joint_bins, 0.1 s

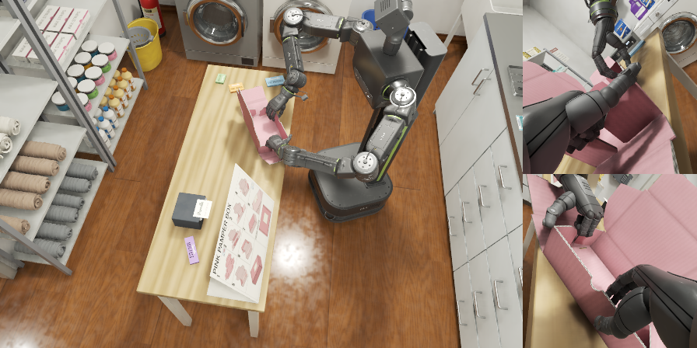R joints 90 38 -108 119 35 -58 80, 503 -47 48, 12 5 -99, 92 38 13, 24, tips 13 21 104, 18 58 105, 3 58 105, -10 58 102, -23 59 92. L joints 70 45 -86 85 129 -39 -73, 557 95 29, 15 -33 -93, -13 93 -35, 0, tips 89 -53 52, 14 -38 50, 4 -34 53, -6 -31 46, -18 -32 45. Torso joints 695. Base. Camera 887 1046 1448, -14 -50 -86, -96 27 1

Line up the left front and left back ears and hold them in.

135 129 130 130 139 126 122 116 128 123 128 128 133 128 128 133 128 128 133 128 128 132 128 128 128 128 128 128 128 128 0 128 128 128 128 128 128 128 128 128 127 126 129 128 128 128 128 128 128 128
